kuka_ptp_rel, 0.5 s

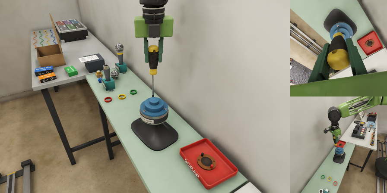R joints 5 45 61 0 73 151, 1034 -85 281, 0 0 -100, 40 -91 0, 32. Torso joints 578. Base. Camera 504 -286 530, 75 33 -57, 39 -92 -2

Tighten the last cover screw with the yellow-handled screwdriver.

PTP_REL {A1 -0.08, A2 0.02, A3 -0.04, A4 0.00, A5 0.06, A6 -42.14}
GRIP(0.0)
